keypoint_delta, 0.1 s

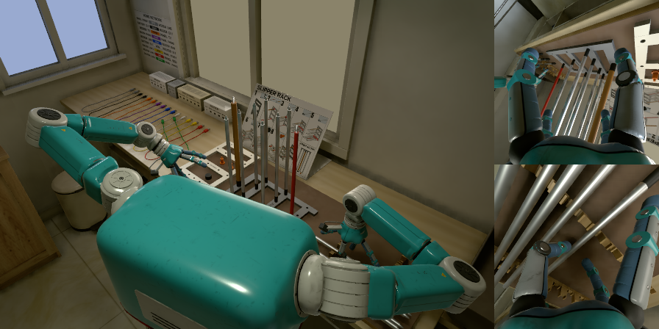R 284 879 698, 0 100 -1, 72 1 70, 27, tips 0 -20 123, 96 0 108, 0 20 123, -97 0 108. L -211 755 957, 74 66 -14, -56 72 41, 126, tips 0 73 123, 73 0 123, 0 -73 123, -73 0 123. Base. Camera 946, -2 61 80, 100 3 0

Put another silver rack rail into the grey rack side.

R500509502500501499499501500t500500500i500500500m500500500r500500500 L500500500t500500500i499500500m500500500r501500500 B500500500
